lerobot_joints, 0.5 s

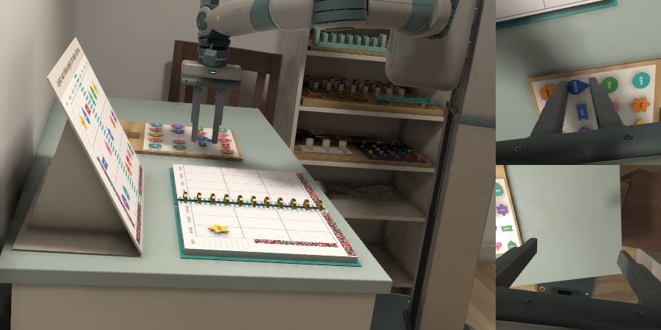R joints 100 16 -87 87 -81 96 -108, 625 -17 231, 0 0 -100, 0 -100 0, 128. L joints 98 64 -112 110 88 -75 -32, 541 402 48, 0 0 -100, 98 22 0, 35. Torso joints 679. Base. Camera 300 2033 478, 8 -96 -28, -99 -12 11
{"right_j1.pos": 100.3, "right_j2.pos": 15.8, "right_j3.pos": -87.1, "right_j4.pos": 86.8, "right_j5.pos": -80.5, "right_j6.pos": 96.1, "right_j7.pos": -108.3, "right_grip.pos": 100, "left_j1.pos": 98.5, "left_j2.pos": 64.0, "left_j3.pos": -111.7, "left_j4.pos": 110.2, "left_j5.pos": 88.3, "left_j6.pos": -75.3, "left_j7.pos": -31.5, "left_grip.pos": 27, "t1.pos": 679.4, "forward.pos": 0.0, "left.pos": 0.0, "turn_left.pos": 0.0}

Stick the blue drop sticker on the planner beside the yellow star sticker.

{"right_j1.pos": 100.3, "right_j2.pos": 15.9, "right_j3.pos": -87.2, "right_j4.pos": 86.7, "right_j5.pos": -80.5, "right_j6.pos": 96.1, "right_j7.pos": -108.4, "right_grip.pos": 100, "left_j1.pos": 102.1, "left_j2.pos": 76.2, "left_j3.pos": -113.0, "left_j4.pos": 104.8, "left_j5.pos": 89.7, "left_j6.pos": -78.2, "left_j7.pos": -48.7, "left_grip.pos": 24, "t1.pos": 679.4, "forward.pos": 0.0, "left.pos": 0.0, "turn_left.pos": 0.0}
